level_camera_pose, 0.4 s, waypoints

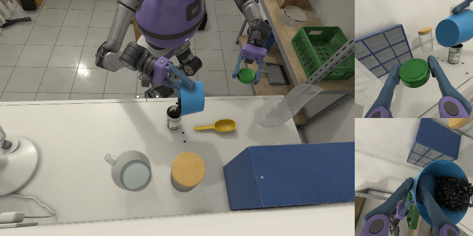R 65 491 357, 88 9 -47, -12 99 -3, 3. L 278 541 447, -32 21 -92, -94 0 33, 63. Camera 742, 5 89 45, 100 -5 0
R516623339588509453488599497003 L569635362468521408406500533063

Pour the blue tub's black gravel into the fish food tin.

R516623336588515455487599508000 L569635362468521408406500533054
